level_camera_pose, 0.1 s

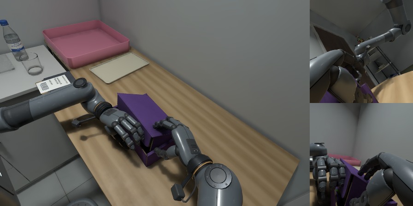R 44 433 289, -57 68 47, 2 -56 83, 53, tips 16 12 123, 27 81 125, 6 82 124, -16 81 121. L -42 468 285, 62 55 -56, -41 83 37, 47, tips 17 -15 123, 26 -78 125, 6 -79 124, -15 -78 121. Base. Camera 551, 5 70 71, 100 -8 0
R511608322443568547502444583053t500500500i500500500m500500500r500500500 L489617321562555444459583537047t500500500i500500500m500500500r500500500 B500500500

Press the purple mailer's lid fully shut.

R511610322446570547496443582056t500497500i500502499m500502500r500503500 L490618321562555445458583536047
